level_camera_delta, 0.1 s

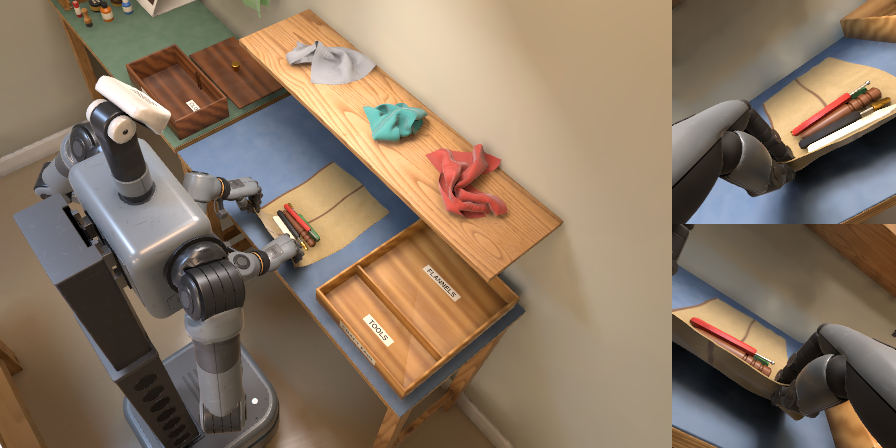R -59 1361 841, 28 90 33, 74 -42 52, 0, tips 16 39 124, 24 49 125, 6 49 125, -13 47 121. L -164 1350 980, 20 98 3, -76 18 -62, 0, tips 14 -40 123, 24 -49 124, 6 -49 126, -13 -48 121. Base. Camera 2259, 4 82 57, 100 -5 0

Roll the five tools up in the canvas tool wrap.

R507492503493499509501t505535482i498480490m500489494r500500500 L503496504499501501500t507468484i498520491m500511494r500499500 B500500500
